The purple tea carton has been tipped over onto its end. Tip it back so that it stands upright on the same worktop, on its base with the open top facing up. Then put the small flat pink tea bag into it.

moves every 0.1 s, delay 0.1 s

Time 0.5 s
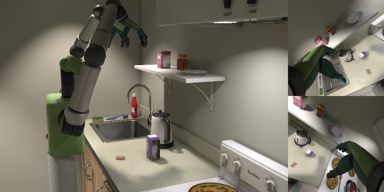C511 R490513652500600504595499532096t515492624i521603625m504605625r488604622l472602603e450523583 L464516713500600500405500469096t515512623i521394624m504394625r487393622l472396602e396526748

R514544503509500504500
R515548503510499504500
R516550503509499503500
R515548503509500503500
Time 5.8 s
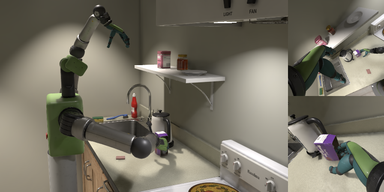C511 R524666697474562574594500533055t515512624i521582625m504582625r488582622l473589609e499621571 L465516713500600501405500469096t515512623i521394624m504394625r487393622l472396602e396526748

Rt500505500i500496500m500500499l500495500
Rt500501500i500498500m500498500l500499500
Rt500502500m500499500l500498500
Rt500506500i500497500m500497500
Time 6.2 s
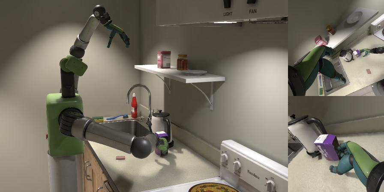C511 R524666697474562574594500533049t515515624i521579625m504579625r488579622l473582609e499621571 L465516713500600501405500469096t515512623i521394624m504394625r487393622l472396602e396526748

Rt500501500i500499500m501500500
Rt500499500m500499500
Ri500501500
hold
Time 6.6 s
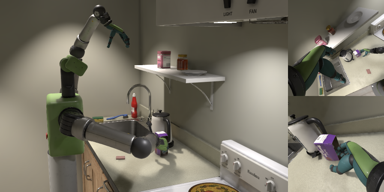C511 R524666697474562574594500533047t515516624i521578625m504578625r488579622l473581609e499621571 L465516713500600501405500469096t515512623i521394624m504394625r487393622l472396602e396526748

R500499499t500497500i500503500m500503500r500503500l500503500
R502496496t500492500i500508500m500508500r500508500l500508500
R505493492t500486500i500513500m500514500r500514500l500510499
R506492491t500483500i500517500m500517500r500516500l500511497
R506491491501500500500t500482500i500516500m500518500r500516500l500512495
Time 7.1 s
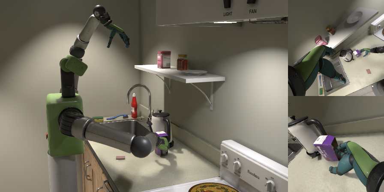C511 R525664695474562574594500533062t515508624i521586626m504586625r488586622l472589609e499619569 L465516713500600501405500469096t515512623i521394624m504394625r487393622l472396602e396526748

R507492492502501500500i500509500m500512500l500511495
R509493494503502500500i500506499r500507500
R510494497504503499500
R510494500504503499500
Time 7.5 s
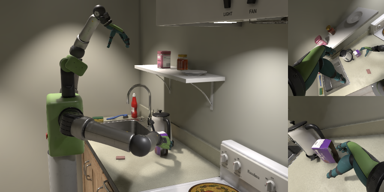C511 R528660692475560576595499532096t515491624i521601625m504603625r488602622l472601604e498617566 L465516713500600501405500469096t515512623i521394624m504394625r487393622l472396602e396526748

R508496500504503499500
R508495501505503499500
R509496500505504500500
R509496500504504500500
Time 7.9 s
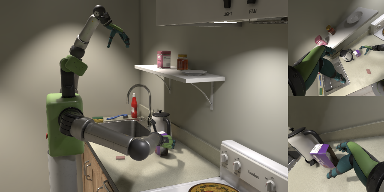C511 R532658692479555581596496527096t515491624i521603625m504603625r488604622l472602603e497622565 L465516713500600501405500469096t515512623i521394624m504394625r487393622l472396602e396526748

R509496500504503499500
R507496501504502499500
R504498500
R502499500501501500500
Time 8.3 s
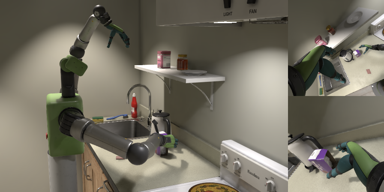C511 R536656692483550585597493523096t515491624i521603625m504603625r488604622l472602603e496626565 L465516713500600501405500469096t515512623i521394624m504394625r487393622l472396602e396526748

hold
R499501500
R499501501
R499505508e503502507
